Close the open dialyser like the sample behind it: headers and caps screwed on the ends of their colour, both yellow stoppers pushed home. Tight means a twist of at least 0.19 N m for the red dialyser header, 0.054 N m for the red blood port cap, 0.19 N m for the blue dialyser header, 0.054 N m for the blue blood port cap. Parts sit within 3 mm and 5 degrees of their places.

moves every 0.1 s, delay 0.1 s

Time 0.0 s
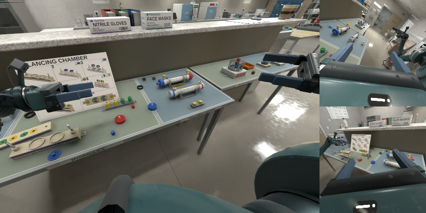C542 R574533331418507556555488582110e609593263 L448550327589507546545468417110e385583239 E484542

hold
R500498500 L500498500
R500492500e500492500 L500492500e500492500
R500484500e499484500 L500484500e500483500
R500478500e500478500 L500478500e500479500
R500474500e503475502 L500474500e499477502
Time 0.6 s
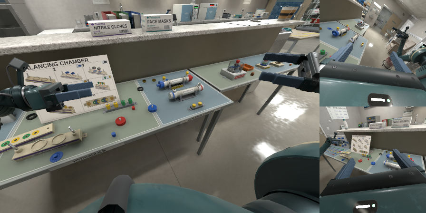C542 R573534332419507558557488581110e607596264 L447551331590507544544468416110e382585243 E484542

R500476500e502477501 L500476500e499478501
R500479500e500480500 L500479500e500479500
R500480500e500480500 L500480500e500480500
R500480500e500480500 L500480500e500480500
R500480500e500480500 L500479500e500480500
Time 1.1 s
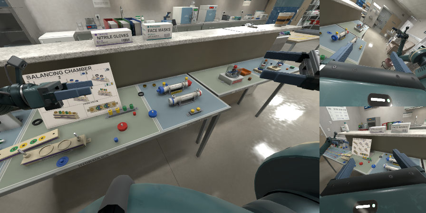C542 R575532332418507557556488582110e611594265 L449549329589507545545468416110e385584241 E484542

R500481500e499481500 L500480500e500480500
R500483500e498483499 L500484500e501482498
R500489500e496487497 L500490500e501486497
hold
hold
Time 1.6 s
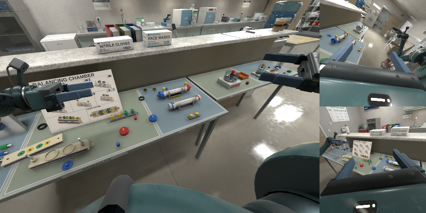C541 R574532334418507557556488582110e609592267 L448548332589507545544468416110e384582244 E484542

hold
hold
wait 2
B501498501
B502494501
B504491502
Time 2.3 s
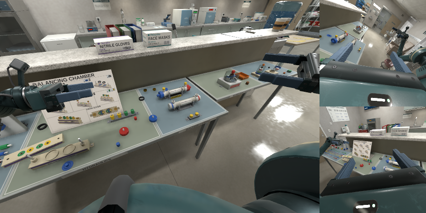C541 R574532334418507557556488582110e609593267 L448549332589507545544468416110e384582244 E484542

B505488502
B507484503
B508481504
B509479505
B510477505
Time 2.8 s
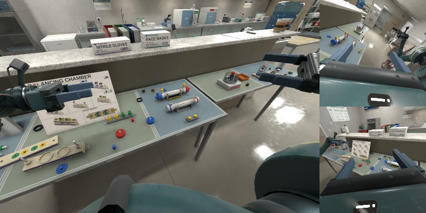C542 R573533332418507557556488582110e608594265 L447550330589507545544468416110e383583242 E484542

B511474506
B512471506
B513469506
B514468507
B515467508
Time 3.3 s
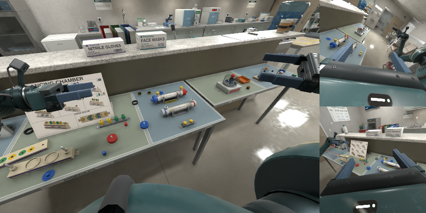C542 R575535336417507556555488583110e610595269 L449552331589507546546468417110e386584243 E484542

B515465508
B515463508
B516463508
B517462508
B516462508
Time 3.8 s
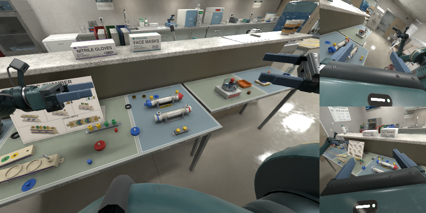C541 R575534334418507557556488582110e609594266 L449551331589507545545468416110e385584243 E484542

B516462508
B516462508
B516462508
B516463508
B515465507
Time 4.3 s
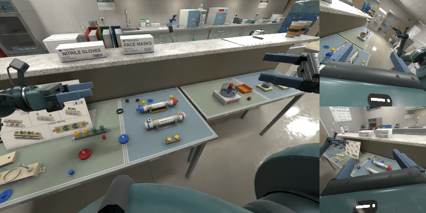C542 R577535336419507558557488582110e611595268 L451551334589507544544468416110e387584246 E484542

B515466507
B514468507
B513470507
B512472506
B511474506
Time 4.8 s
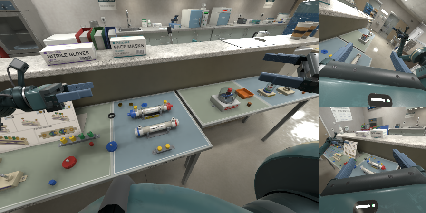C542 R573534332418507556556488582110e608594264 L448551328589507545545468417110e384583239 E484542

B510476505
B509479504
B508481504
B506485504
B505488503
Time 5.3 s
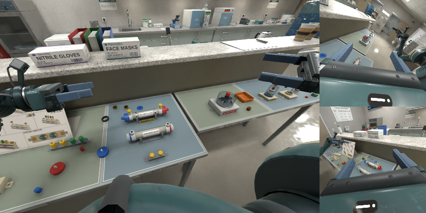C542 R574533333418507557556488582110e608594265 L448550331589507545544468416110e384583243 E484542

B504491502
B503494501
hold
hold
hold
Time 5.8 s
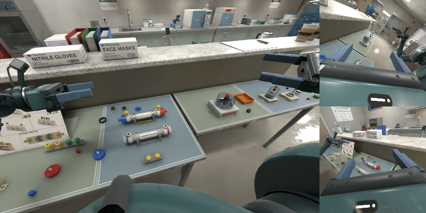C543 R577536328419507558557488582110e611596260 L451552326589507544544468416110e387585238 E484542

hold
hold
E505502
E524509
E548519
E562525
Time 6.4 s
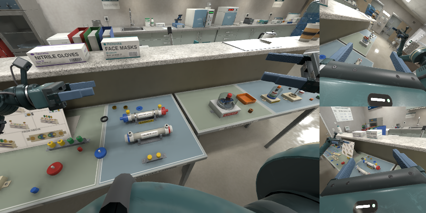C543 R579535327419507559558488581110e612596258 L453552326590507543543468415110e387585239 E486542

E555522
hold
hold
hold
hold
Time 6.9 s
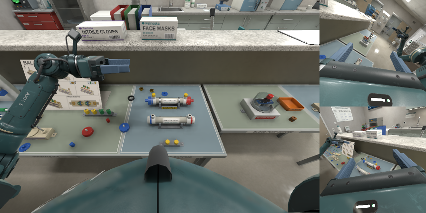C548 R597534310436507576575488565110e613595235 L474551340598507520521468408110e390584271 E500548

hold
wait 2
R490496504502496505500 L500503489496502495500
R479490510504492512500 L499505477490503489500
R467482515505487522500 L496503466482503481500
R459476518505483531500 L493497460474503473500
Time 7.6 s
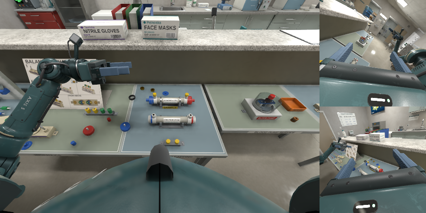C548 R593532311432499573573493568110e611596237 L475552335599500517515460410110e390587268 E500548

R458471521504482540500 L487488469468499467500
R463470524500482546500 L481483486464495465462
R471475528494483548500 L476486507461491467500
R478483534488484548460 L473494523459488470500
R480496542482486546460 L472507534458486474500
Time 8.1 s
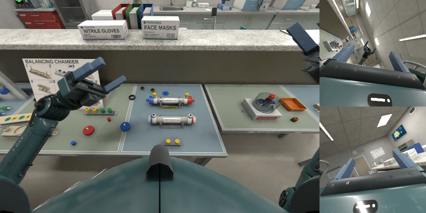C548 R573518324435444551536536586110e593607252 L467546324583459537480416450097e391598242 E500548

R479509547477488542460 L473519539457485478500
R480517541477491532466 L477526534463486484500
R481521533479493523500e525491495 L482530526469488489500
R481522528481494518500e550475498 L486530522472490491500
R475529529479494517500e563459507 L484540520466489492500
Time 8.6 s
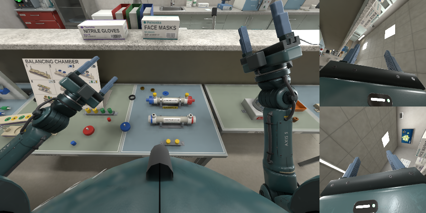C548 R561522346469432566480573565073e588609255 L454557341553477582452413507072e380586239 E500548

R468543534472494516500 L480556518458486493500
R462551532469494513500 L477566509452483496500
R457556526468494509500 L475569497450481499500
R455556517470495505500 L475561483453483503500
R453556509470495502500 L476550472456485506500
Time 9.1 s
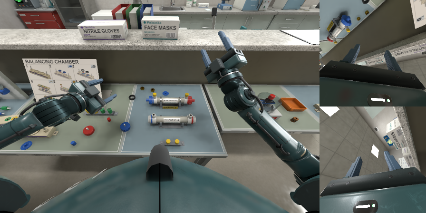C548 R541544362475465590453586521066e607592265 L442588347527543586434443549072e371568250 E500548

R453558502470494499500 L479535470464488508500
R456559496470494496500e487494524 L483521475474492507500
R460560488470495493500e485495523 L489510484484495505500
R463561481470496490500e481498521
R470562474469497485500e479498520
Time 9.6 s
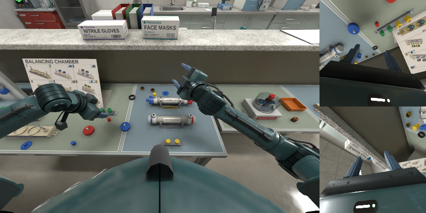C548 R517576361466518592457584467066e599590278 L432604334505586551428468561072e373566257 E500548

R478563468468497480500e477498520
R492559464470498477500e478498518
R505552461472499473500e481494519
R512538467477500475500e484491517
R515522477483501481500
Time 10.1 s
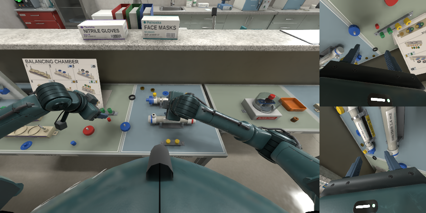C548 R508609343483575563490563423066e587589289 L432604334505587550427469561072e373567258 E500548

R512511487490501488500
R505504495496501495500
hold
hold
R500501501500500500500
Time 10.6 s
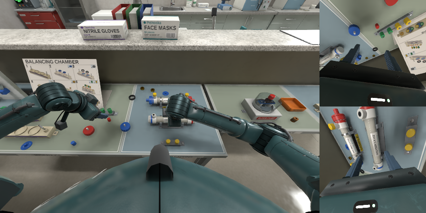C548 R513616336500587550500550413066e584587292 L432604334505586550427469561072e373567258 E500548

R501508504
R503518508
R504529513
R505537517500501500500
R504537517
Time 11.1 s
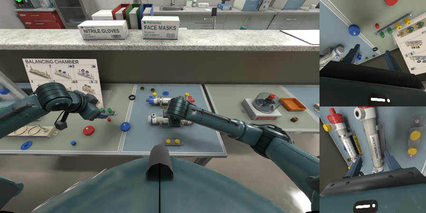C548 R514623340500587550501550413066e585589290 L432604334505586550427469561072e373567258 E500548

R502531516
R500523512
R500514508
R500507505501501500500
hold
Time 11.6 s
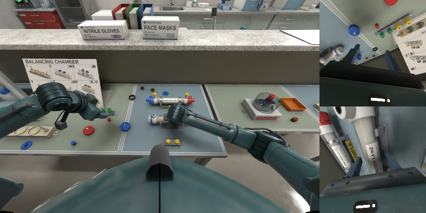C548 R515638347501587550500550413066e583592288 L432604334505586550427469561072e373567258 E500548

hold
hold
R500500500500500500460
R500500500500500500460
R500500500500500500460
R500500500500500500460
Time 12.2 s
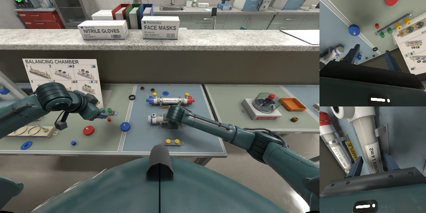C548 R515639347501586550499550414055e583592288 L432604334505586550427469561072e373567258 E500548

R500500500500500500460
R500499500500500500490
R500499500500500500490
R500499500500500500490
R500495500 L497503500499495498500
R500488500 L492507500497488494500
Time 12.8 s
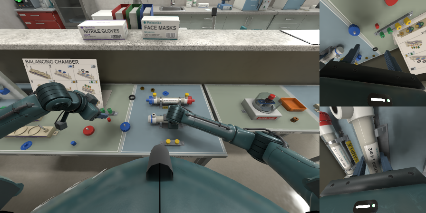C548 R515639347501586550499550414039e583592288 L432604334505586550427469561072e373567258 E500548

R500478500 L487511500494478488500
R500467500 L484514499492468483500
R500462500500505505500 L483515499490461481500
R499462500500515512500 L483515499489457481500
R499468499500525519500 L483515499489453481500
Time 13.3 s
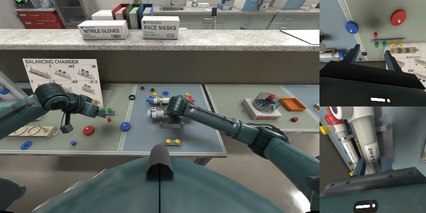C548 R515625347500586550495550414039e584589291 L425610333504591541402495521072e373568255 E500548

R498477499500532525500 L484515499490452483500
R499483499499536529500 L485514499490452485500
R500486498498537530500 L486513499490452486500
R500486497497537530500 L485512499490451487500
R500487497496536529500e489517485 L485513498490450489500
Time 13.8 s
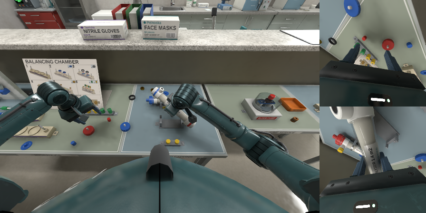C548 R514613347489585551427528437039e581596285 L416618333502597526427519434072e376575256 E500548

R501488496494536529500 L485513498490450491500
R502489495493536529500 L484513499490451493500
R501489495492536530500 L483514499491451495500
R501490494491535530500 L483515499492453497500
R503490493490535530500 L484515499493460498500
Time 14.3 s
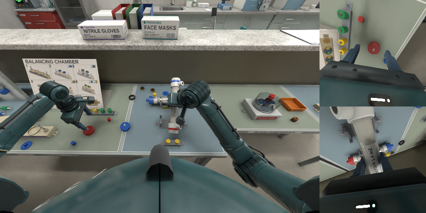C548 R515606345477583552404473501039e572606275 L408625332501600508515508401072e381582258 E500548

R503490493489534530500 L486512500495471499500
R503490492488534530500 L490508500497482500500
R504491491486534530500 L496503500499492500500
R505491490485533529500e471506484
R506492489485531527500e484503489
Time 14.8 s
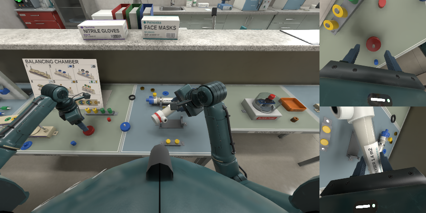C548 R517601340465578552456437564039e554613264 L402631332501600500560500420072e384586259 E500548

R506492489487525523500e498503493
R504493491491518517500e502502495
R503496494494511510500e502501498
R501498497497505504500e502500500
hold
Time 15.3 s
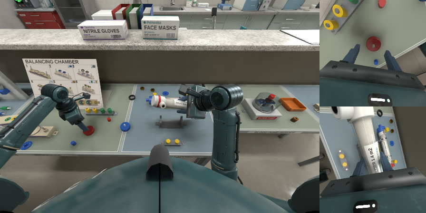C548 R520597335458575551511448585039e551614260 L402631332500600500559500420072e384586259 E500548

hold
hold
L499510498
L499520496
L500527496
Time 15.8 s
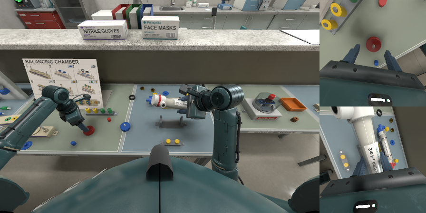C548 R520597335458575551512449585039e551614260 L401634331500600500559500419072e384586259 E500548

L500528498500500501500
L500523499
L500516500
L500507500
hold
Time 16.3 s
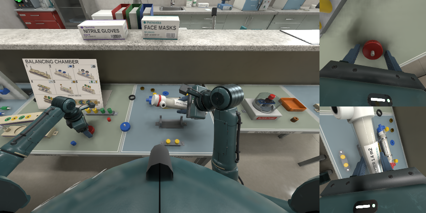C548 R520597335458575551512448585039e551614260 L401646330500600500559500419072e387590257 E500548

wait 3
L500500500
L500500501500500500496
hold
L500500500500500500496
L500500500500500500496
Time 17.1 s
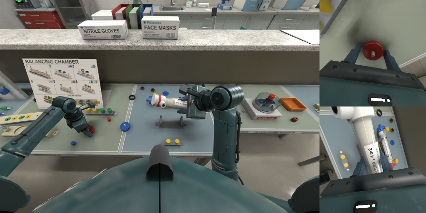C548 R520597335458575551512448585039e551614260 L401646330500600500559500419065e387590257 E500548

L500500500500500500496
L500500500500500500496
L501500500500500500496
L501500500500500500496
L500500500500500500496
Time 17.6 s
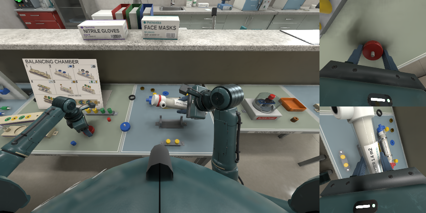C548 R520597335458575551512448585039e551614260 L402646330500600500559500419056e387590257 E500548

L500500500500500500496
L500500500500500500496
hold
R499500500 L500498500500500500496
R493500500 L500490500500500500505
R485499500 L500479500500500499500
R476499500e500499504 L506466499500501495500e491489501
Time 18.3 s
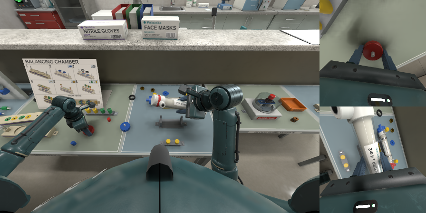C548 R519597335458575551512449585039e551614260 L402644330500600500559500419053e387589257 E500548

R471500500e502498506 L514455498501501490500
R475500500e496498504 L524452498502501485500
R481499500 L533454498503502481500
R489499500 L541456498503502478500
L545457497503502475500
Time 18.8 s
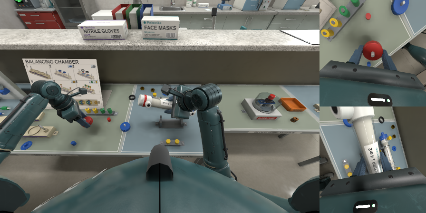C548 R506597335458575551512449585039e548613262 L412621330521598503557491418053e383585257 E500548

L547458497504502474500e501501500
L547458496504503474500e501502500
L546457496505502474500
L546457497505502474500
L545458497504502476500
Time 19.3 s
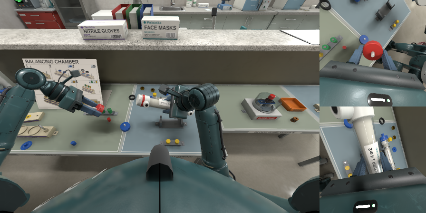C548 R505597335458575551512449585039e548613262 L437597328564576509544473415053e386588258 E500548

L545458497504501478500
L544463497504501481500
L542471498503501485500
L534487500502500490500
L524500502501500495500
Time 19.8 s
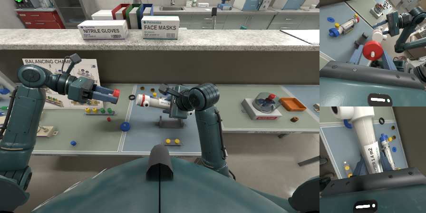C548 R505597335458575551512448585039e548613262 L462576327588546512530465411053e397596264 E500548

L512504501
hold
L500501500
hold
L501501500
L507504500498498499500
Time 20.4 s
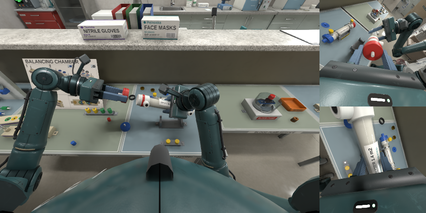C548 R505597335458575551512448585039e548613262 L469576328590542512528464411053e400598264 E500548

L513508499496497499500e509507498
L516509499496498499500
L515508500
L511506500
L508504501
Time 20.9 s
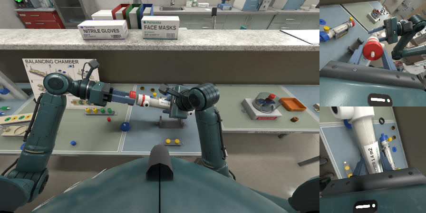C548 R505597335458575551512449585039e548613262 L475580328590541513531460414053e404601264 E500548

L507503501
L505502501
L503501500
L502501500
hold
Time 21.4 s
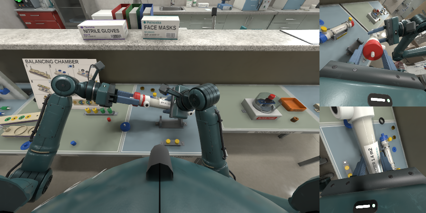C548 R505597335458575551512448585039e548613262 L478582328590541513531460414053e406602264 E500548

hold
L501501500522509504500
L501501499544519507500
L501501499551523508500
L501501500553524508500
L501500500553524508500e503501501
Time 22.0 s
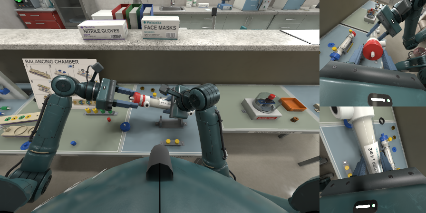C548 R505597335458575551512448585039e548613262 L478582328590541513510511401053e405602264 E500548

L501500499552524509500
L501501499553524509500
L501501499553525508500
L501501499553525509500
L501501499552524509500
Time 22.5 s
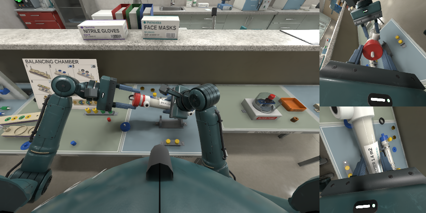C548 R505597335458575551512449585039e548613262 L478582328590541514467586461053e405602264 E500548

L501501499552524509500e501500501
L501502499552524509500
L500502499553524510500
L500501500552523510500
L500501500552522509500
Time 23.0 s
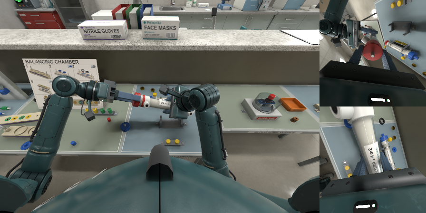C548 R505597335457575551511448585039e548613262 L478582328591540512462566565053e405602264 E500548

R500499500500501500500 L500501500552522508500e502502500
L500501500553523509500
L501501500553523509500
L500500500553523508500
L500500500552523507500
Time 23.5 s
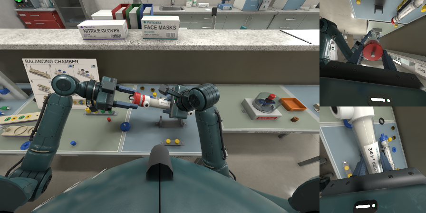C548 R505597335458575552512448585039e548613262 L479582328590542512499473596053e405602265 E500548

L500501500552523508500
L500501500553523508500e502501500
L500500500552524508500
L500500500551524508500
L500501500552523508500
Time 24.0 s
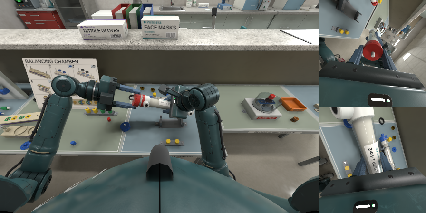C548 R505597335458575552512448585039e548613262 L479581328590541513538410522053e405602264 E500548

L500501499549522508500
L500500500530513506500
hold
L500501500
L499501500500500501500
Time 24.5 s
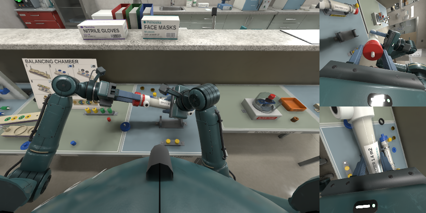C548 R505597335457574552512448585039e548613262 L479581328590541513541423451053e405602264 E500548

hold
hold
L500500500500499501510
hold
L500500500500500501500
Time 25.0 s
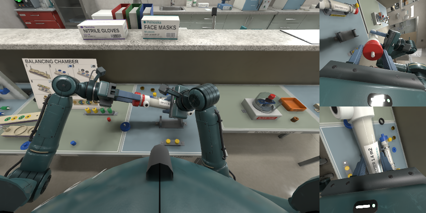C548 R505597335458574552512448585039e548613262 L479582328590541513541423451058e405602264 E500548

hold
L500500500497498500500
L500500500478490497500
L500500500458481494500e503501500
L500500500449477492500
